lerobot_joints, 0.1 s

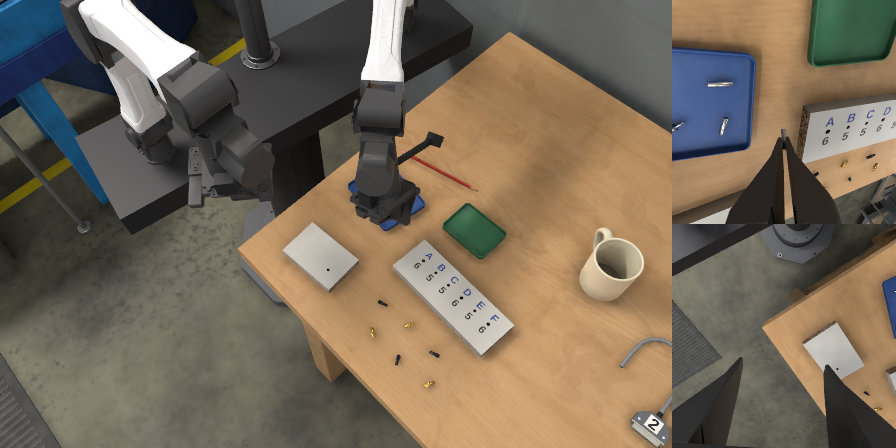R joints 11 9 84 88 90 40, 323 -220 205, -1 0 -100, 48 88 0, 75. L joints 41 44 71 43 99 -37, 482 8 51, 39 -13 -91, 90 26 35, 4. Camera 905 -352 1024, -44 22 -87, 55 83 -6
{"right_j1.pos": 10.9, "right_j2.pos": 9.1, "right_j3.pos": 83.6, "right_j4.pos": 87.8, "right_j5.pos": 89.8, "right_j6.pos": 39.8, "right_grip.pos": 100, "left_j1.pos": 40.5, "left_j2.pos": 43.7, "left_j3.pos": 70.9, "left_j4.pos": 42.6, "left_j5.pos": 98.8, "left_j6.pos": -37.5, "left_grip.pos": 5}

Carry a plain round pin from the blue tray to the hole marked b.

{"right_j1.pos": 10.9, "right_j2.pos": 9.1, "right_j3.pos": 83.6, "right_j4.pos": 87.8, "right_j5.pos": 89.8, "right_j6.pos": 39.8, "right_grip.pos": 100, "left_j1.pos": 37.3, "left_j2.pos": 42.9, "left_j3.pos": 71.9, "left_j4.pos": 35.3, "left_j5.pos": 93.8, "left_j6.pos": -30.2, "left_grip.pos": 0}
